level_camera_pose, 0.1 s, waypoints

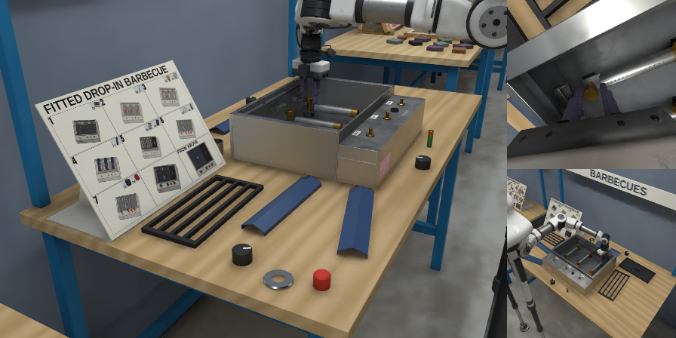R 168 464 1535, 0 100 0, 76 0 -65, 31. Base. Camera 543, -1 42 91, 100 2 0
R542616634500600500576500435031 B500500500

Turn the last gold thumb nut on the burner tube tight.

R542616634500600500591500459031 B500499500
